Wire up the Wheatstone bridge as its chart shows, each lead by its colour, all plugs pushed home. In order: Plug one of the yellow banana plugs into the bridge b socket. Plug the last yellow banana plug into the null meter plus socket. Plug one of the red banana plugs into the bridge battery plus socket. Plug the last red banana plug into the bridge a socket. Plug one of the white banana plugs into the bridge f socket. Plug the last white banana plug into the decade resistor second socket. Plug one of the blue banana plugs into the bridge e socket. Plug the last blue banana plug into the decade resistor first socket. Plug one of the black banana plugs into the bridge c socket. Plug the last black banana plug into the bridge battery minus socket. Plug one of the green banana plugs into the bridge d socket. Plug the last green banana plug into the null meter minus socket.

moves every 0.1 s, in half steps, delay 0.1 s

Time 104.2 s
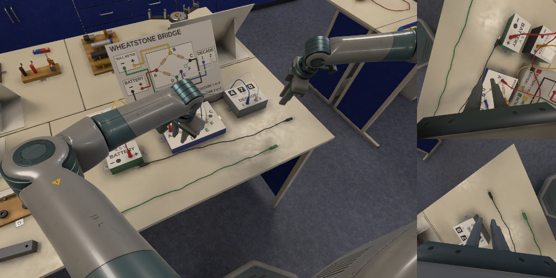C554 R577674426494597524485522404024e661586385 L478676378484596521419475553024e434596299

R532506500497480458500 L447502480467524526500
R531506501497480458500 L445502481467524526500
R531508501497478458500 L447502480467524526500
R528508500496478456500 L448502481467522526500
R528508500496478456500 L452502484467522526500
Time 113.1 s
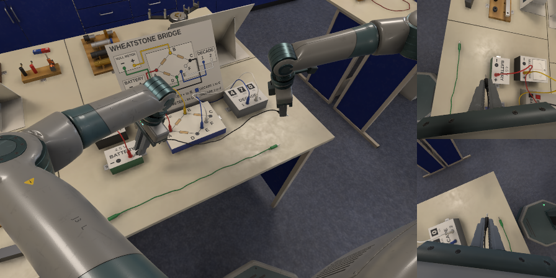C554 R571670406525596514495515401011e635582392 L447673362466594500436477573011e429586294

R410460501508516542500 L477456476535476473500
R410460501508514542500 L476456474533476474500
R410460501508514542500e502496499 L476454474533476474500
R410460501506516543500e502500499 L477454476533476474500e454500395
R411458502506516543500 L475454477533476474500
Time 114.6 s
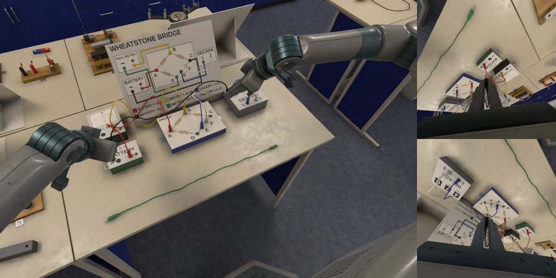C554 R521652409455584530454507411011e636589392 L433653353500583556402489517011e408590233

R439594558506510527500e469590495 L459576544522486485500
R452612562506508522500e473596490 L465596555518488487500
R468612553504506519500e479592487 L474600552516490491500
R480606541503504514500e482584485 L483596542512492493500
R490598527503504510500e482572485 L489590525
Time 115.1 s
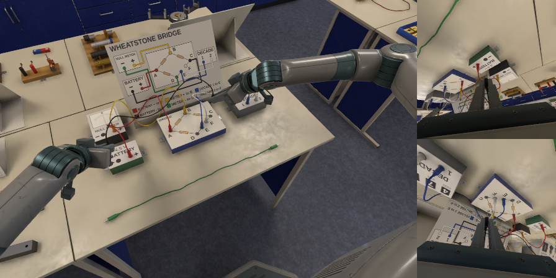C554 R508671421442573536447500415011e631605391 L425669362503573568400499506011e409599233

R495590515 L495584515
R499576505 L499572505503498501500
R501558502 L501556502
R503534501 L502534499
R504516500
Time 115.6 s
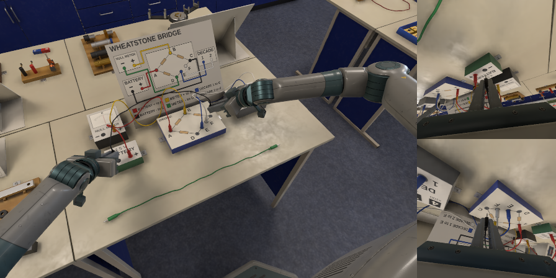C554 R507687424441571538446500416011e629617388 L423685365503571570400500504011e410608237

L504502500500500500500
hold
hold
hold
L502498499
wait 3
L503498498
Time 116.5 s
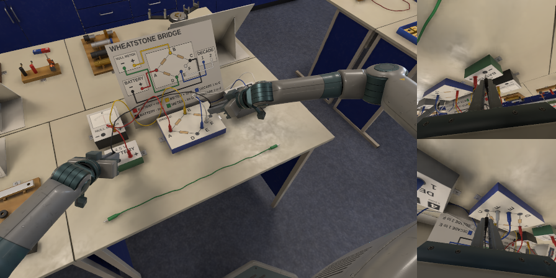C554 R507688424441571538446500416011e629618387 L423686365503571570400500504011e411609238

R504498500 L506498499
hold
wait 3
R505500501 L505500501
R506504503 L505502501
R505508504 L504506502
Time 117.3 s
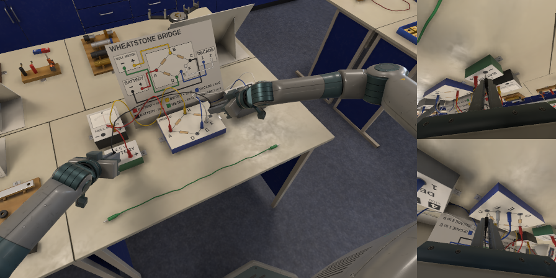C554 R507688424441571538446500416011e629618387 L424686365503571570400500504011e411609238

R504510502 L503510501
R502514499 L503512501
R503516498 L502514499
R502516496 L502514499
R503516498 L503514498
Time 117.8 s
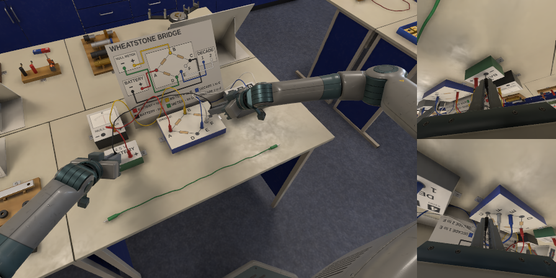C554 R507691424441571538446500416011e629620387 L424688365503571570400500504011e411611239

R503516498 L502516496
hold
hold
hold
L502506499
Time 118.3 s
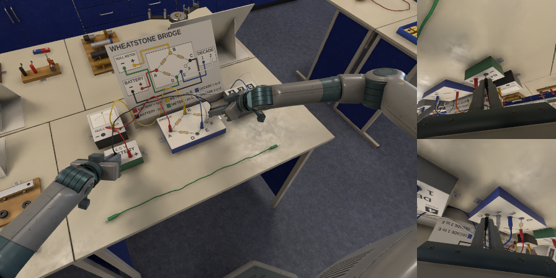C554 R507692424440570538446500416011e628621386 L424689365503570572400500504011e411611238

L502498499e498488508
L503488498
L503480498
L503478498
L502484496
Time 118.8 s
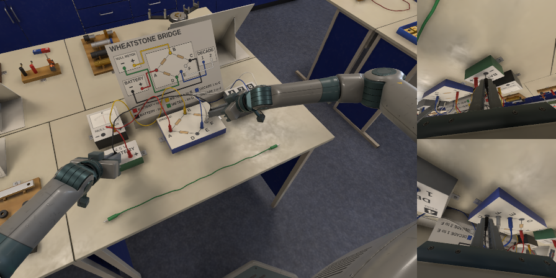C554 R507693424440571538446499416011e629621386 L424687366503571570400500504011e411610239

hold
hold
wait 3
L503500498
L501502497
L501506497
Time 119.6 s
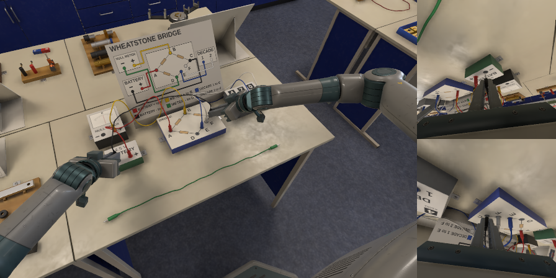C554 R507693424440571538446499416011e629621386 L424686365503571570400500504011e411609238

L502508499
L503512498
L504514500
L503514498
L503514498
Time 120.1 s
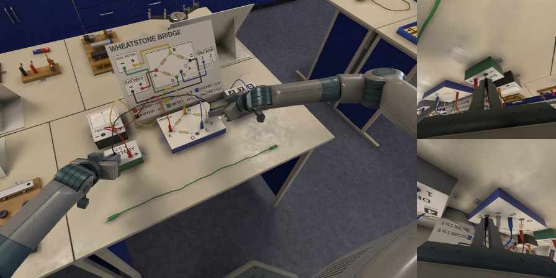C554 R507693424440571538446500416011e629621386 L424689365503571570400500504011e411610238

L503512498
hold
hold
hold
R504508500 L505514497
R504518500 L505522497
